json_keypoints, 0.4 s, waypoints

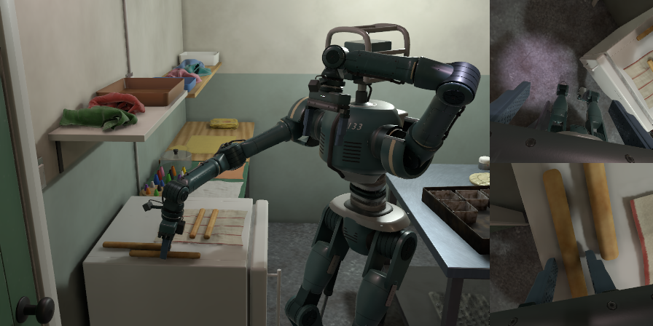R 647 -225 21, 16 -13 -98, -65 -76 -1, 40. L 344 142 432, 17 0 -99, 0 -100 0, 110. Base. Camera 1245 1020 773, -56 -76 -32, -81 59 0
{"right": {"points": [627.7, -209.3, 138.0, 666.7, -202.1, 20.9, 627.9, -247.7, 20.4]}, "left": {"points": [323.5, 141.7, 550.5, 343.8, 76.7, 432.2, 343.6, 206.7, 432.1]}, "base": [0.0, 0.0, 0.000]}

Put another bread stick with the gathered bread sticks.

{"right": {"points": [627.5, -209.7, 138.2, 665.2, -203.6, 21.0, 629.4, -246.6, 20.6]}}
